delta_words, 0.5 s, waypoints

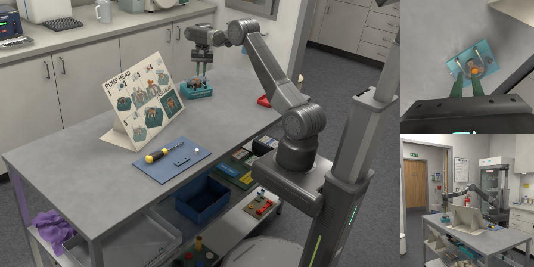R 51 790 1779, 0 100 0, -100 0 -1, 20. Base. Camera 901, 3 54 84, 100 -6 0

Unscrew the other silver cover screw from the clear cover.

R right 13 down 2 away 6 cw 62 B500500500
